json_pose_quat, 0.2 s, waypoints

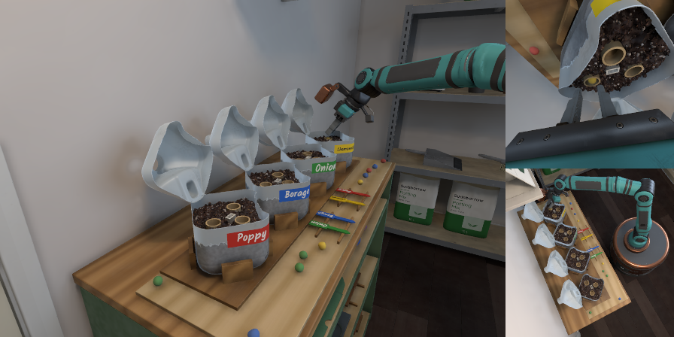R 827 -176 144, 54 19 -82, -33 95 0, 29. Camera 124 787 436, 73 -59 -36, -64 -77 -2
{"arm": {"position": [0.827, -0.176, 0.144], "rotation": [0.296, -0.157, 0.941, 0.052], "gripper": 0.029}}

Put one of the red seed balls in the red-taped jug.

{"arm": {"position": [0.822, -0.219, 0.165]}}
